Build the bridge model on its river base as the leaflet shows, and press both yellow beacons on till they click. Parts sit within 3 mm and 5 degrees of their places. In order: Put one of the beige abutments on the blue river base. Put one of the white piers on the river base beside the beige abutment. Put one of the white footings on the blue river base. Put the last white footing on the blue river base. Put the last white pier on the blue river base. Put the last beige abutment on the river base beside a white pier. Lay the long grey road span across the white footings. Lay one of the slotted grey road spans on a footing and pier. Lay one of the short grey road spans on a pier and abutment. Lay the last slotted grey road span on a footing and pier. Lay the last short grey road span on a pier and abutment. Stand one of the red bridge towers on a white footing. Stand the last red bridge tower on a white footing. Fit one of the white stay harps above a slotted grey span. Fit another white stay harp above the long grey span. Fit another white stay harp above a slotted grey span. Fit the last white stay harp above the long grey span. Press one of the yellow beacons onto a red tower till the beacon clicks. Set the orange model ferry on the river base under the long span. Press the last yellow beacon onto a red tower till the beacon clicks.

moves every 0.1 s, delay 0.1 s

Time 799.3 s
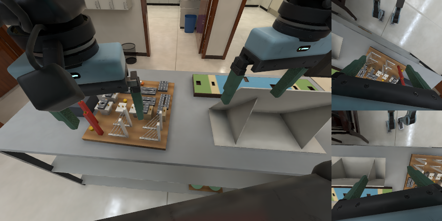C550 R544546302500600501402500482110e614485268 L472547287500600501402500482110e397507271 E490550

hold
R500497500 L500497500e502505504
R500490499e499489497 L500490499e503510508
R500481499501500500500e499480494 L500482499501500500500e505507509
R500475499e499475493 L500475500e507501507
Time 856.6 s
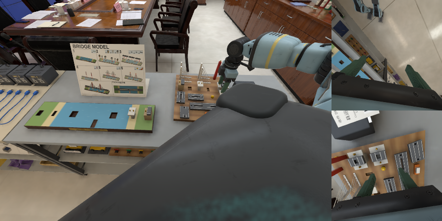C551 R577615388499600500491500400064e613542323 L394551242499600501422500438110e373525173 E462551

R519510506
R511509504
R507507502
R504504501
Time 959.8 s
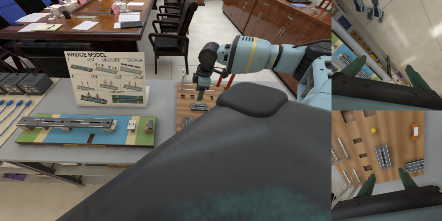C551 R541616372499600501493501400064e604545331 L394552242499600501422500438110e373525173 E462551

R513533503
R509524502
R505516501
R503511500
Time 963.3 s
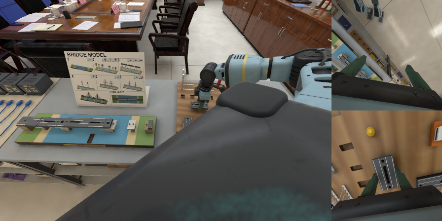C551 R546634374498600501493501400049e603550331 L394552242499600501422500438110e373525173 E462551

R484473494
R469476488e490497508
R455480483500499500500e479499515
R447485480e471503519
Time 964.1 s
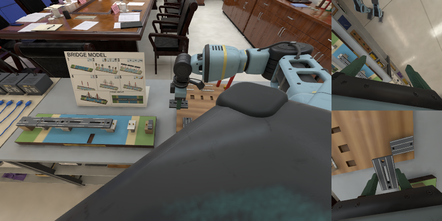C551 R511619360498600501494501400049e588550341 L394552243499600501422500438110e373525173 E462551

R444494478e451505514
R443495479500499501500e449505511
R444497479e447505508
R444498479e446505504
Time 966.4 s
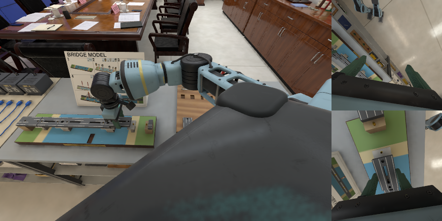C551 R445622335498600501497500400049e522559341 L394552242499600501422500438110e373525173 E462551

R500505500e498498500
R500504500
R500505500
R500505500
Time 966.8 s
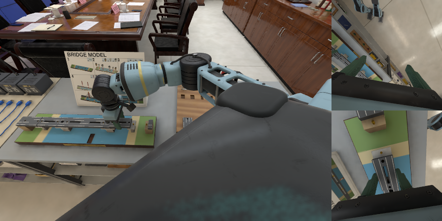C551 R445624335498600501497500400049e522558341 L394552242499600501422500438110e373525173 E462551

R500504500
R500502500
hold
hold
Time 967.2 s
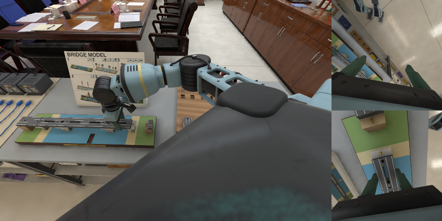C551 R445626335498600500497500400049e522559341 L394552242499600501422500438110e373525173 E462551

R500501500501500500515
hold
R500501500500500500500
R500500501
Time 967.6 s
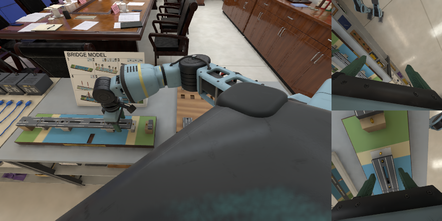C551 R445626335498600501497501400064e522559341 L394552242499600501422500438110e373525173 E462551

R500497501
R500493500
R501488500500499500500
R502483500
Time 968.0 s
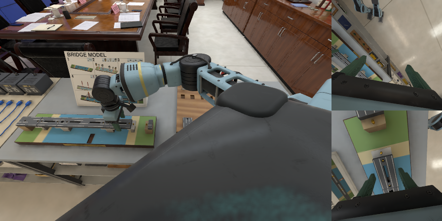C551 R445624335498600501497501400064e522559341 L394552242499600501422500438110e373525173 E462551

R506479501500497500500
R513476501500492500500
R528479502500485500500
R544487503500476500500
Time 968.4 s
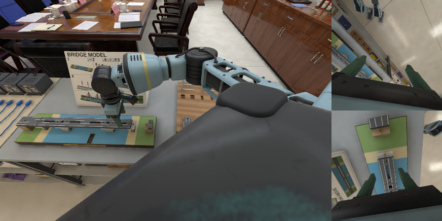C551 R450615335498600501507501400064e526555343 L394552242499600501422500438110e373525173 E462551

R555496504500471499500
R558501504500469499500e555493508
R558505504499468499500
R558507503499468499500
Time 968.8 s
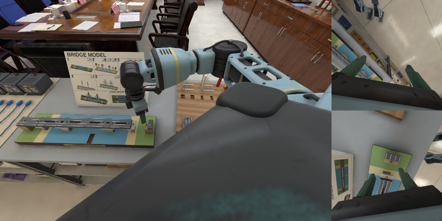C551 R473613337497600501549502413064e547551348 L394552242499600501422500438110e373525173 E462551

R558509503500468499500
R558511504500468500500
R558513504499468500500
R558515504500468499500
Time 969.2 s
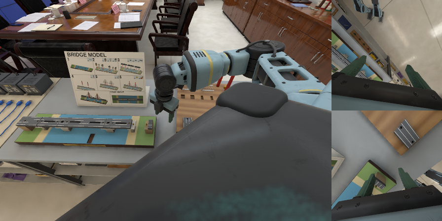C551 R499617339498600500584502446064e573551346 L394552242499600501422500438110e373525173 E462551

R553517503500471499500
R544518503500475499500
R533517502500481499500
R522515502500488500500
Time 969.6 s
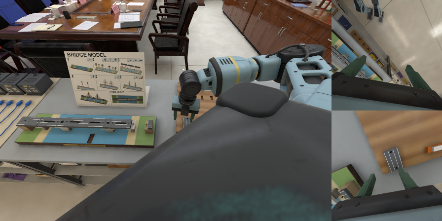C551 R521625341499600500599501485064e594550338 L394552242499600501422500438110e373525173 E462551

R513512501500493500500
R508509501500496500500
R504506500500498500500
hold
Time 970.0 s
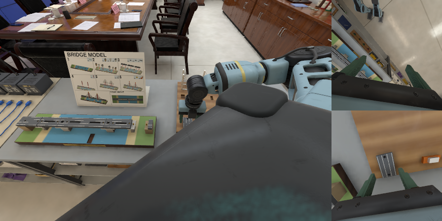C551 R526630341499600500600501495064e599550334 L394552242499600501422500438110e373525173 E462551

R500500500
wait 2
R501502505498500498500
R502504508496501497500
R501506506
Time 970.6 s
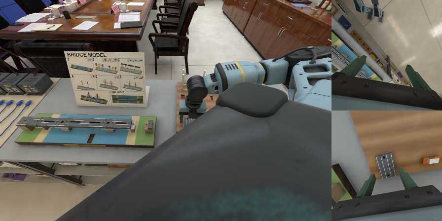C551 R527630342500600499600500495064e598550335 L394552242499600501422500438110e373525173 E462551

R500508502498500500500e495499503
R500512500499500500500
R500514500
R500514500
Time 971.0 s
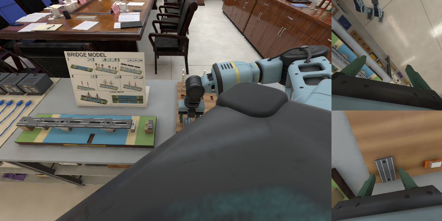C551 R527634344501600495600498494064e596550336 L394552242499600501422500438110e373525173 E462551

R500511500
R500506500
hold
hold
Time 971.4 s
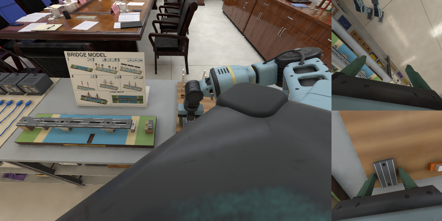C551 R527639344501600495600498494064e595552337 L394552242499600501422500438110e373525173 E462551

R500500500500500500460
R500500500500500500460
R500500500500500500460
R500500500500500500490
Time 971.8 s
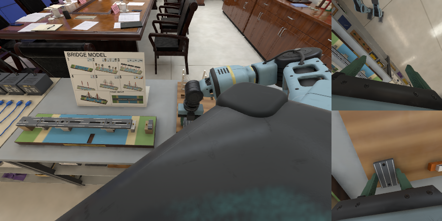C551 R527639344501600496600498494050e595552337 L394552242499600501422500438110e373525173 E462551

R500500500500500500490
R500500500500500500490
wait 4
R500496500
R500491500500501500500
R499485500
R497481500500502500500
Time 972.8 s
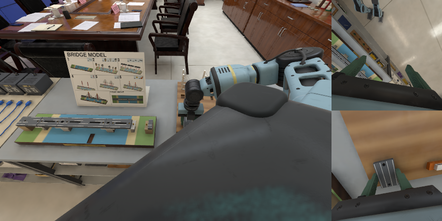C551 R527637344501600496600498494049e596551336 L394552242499600501422500438110e373525173 E462551

R492476499500505499500
R486472497500510499500
R474472495501519499500
R463476494501527499500
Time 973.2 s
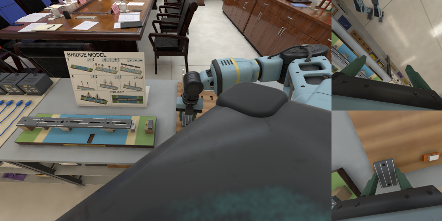C551 R523627343501600496599498485049e595549337 L394552242499600501422500438110e373525173 E462551

R458481494501530499500
R458485493501530500500e464499516
R459488493501530500500e463498514
R459490492501531500500
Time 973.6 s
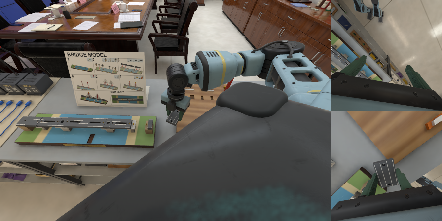C551 R506618340500600497583498445049e581549343 L394552242499600501422500438110e373525173 E462551

R458493493501531500500
R458496493501531500500
R458498493502531500500
R459500493502530500500
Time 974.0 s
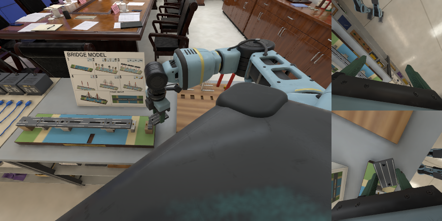C551 R487614337499600498549498413049e564551348 L394552242499600501422500438110e373525173 E462551

R464504494501527501500e464503500
R470507495501523501500
R479508497501516500500
R487509497501510500500
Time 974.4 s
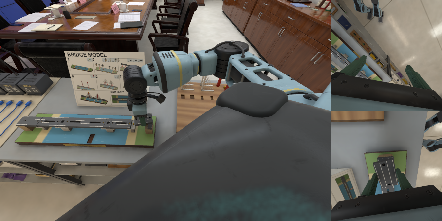C551 R471616334498600500510500400049e547553348 L394552243499600501422500438110e373525173 E462551

R492506499501506501500
R495505499500504501500
R497503499500502500500
hold
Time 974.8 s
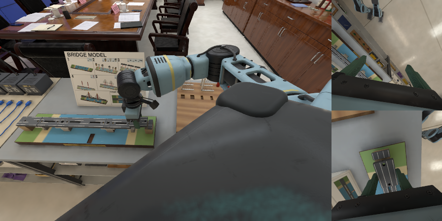C551 R467619333498600501498501400049e543555347 L394552243499600501422500438110e373525173 E462551

hold
hold
hold
R501501502500500501500
R501502504501500502500
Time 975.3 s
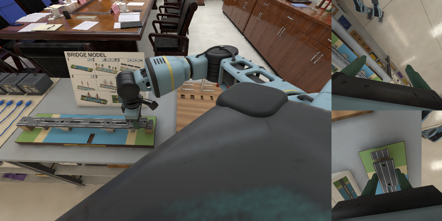C551 R467619333498600501498501400049e542555347 L394552243499600501422500438110e373525173 E462551

R501502504501501502500
R501502503500501502500
R500503502
R500504501
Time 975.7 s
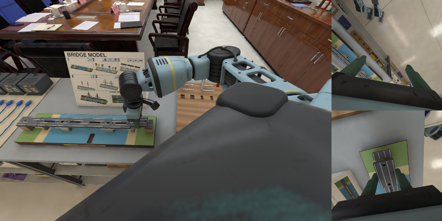C551 R467620335495600502497501400049e544556347 L394552243499600501422500438110e373525173 E462551

R500504500
R500505500
R500505500
R500505500
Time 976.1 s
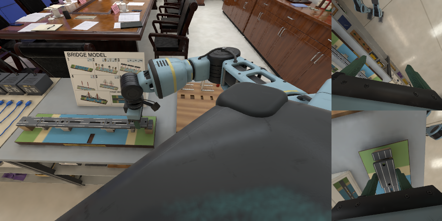C551 R467622335495600502497501400049e545557347 L394552243499600501422500438110e373525173 E462551

R500505500
R500504500
R500502500
hold
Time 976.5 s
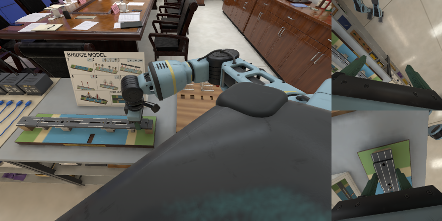C551 R467624335495600502497501400049e544558347 L394552243499600501422500438110e373525173 E462551

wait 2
R500501500
R500502500
R500503500499501499500
R500503500
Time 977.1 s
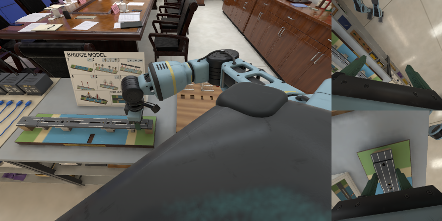C551 R467625335495600502497501400049e545558347 L394552243499600501422500438110e373525173 E462551

R500503500
hold
hold
R500500500
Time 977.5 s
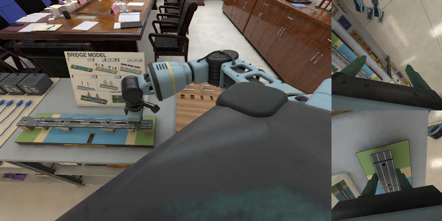C551 R467625335495600500496500400049e544558347 L394552243499600501422500438110e373525173 E462551

hold
hold
hold
hold
hold
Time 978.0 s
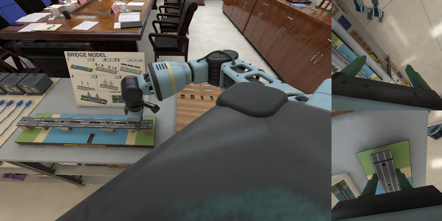C551 R467625335496600501496500400049e544558347 L394552243499600501422500438110e373525173 E462551

R500501501500500500515
hold
R500500500
hold
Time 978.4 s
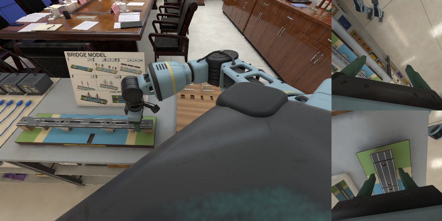C551 R467626335496600501496500400064e544558346 L394552243499600501422500438110e373525173 E462551

R500497500
R501493501
R501487501
R502482501
